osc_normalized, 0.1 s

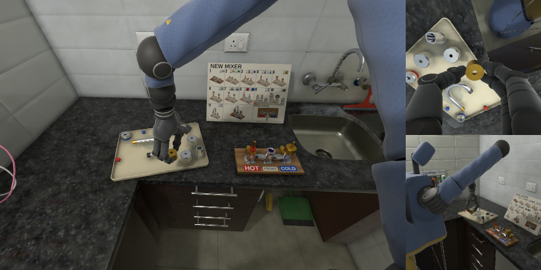R 574 63 116, 0 1 -100, -84 54 1, 29, tips 0 -26 176, 15 26 178, -15 26 178. Base. Head -6 44. Camera 139 -11 619, 71 -7 -70, -10 -99 0

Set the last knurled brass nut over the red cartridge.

[-0.007, -0.161, 0.042, 0.007, -0.002, 0.258, 0.81, 0.000, 0.000, 0.000, 0.000, 0.000, 0.000, 0.000, 0.000, 0.000, 0.000, 0.000, 0.000, 0.000, 0.000]
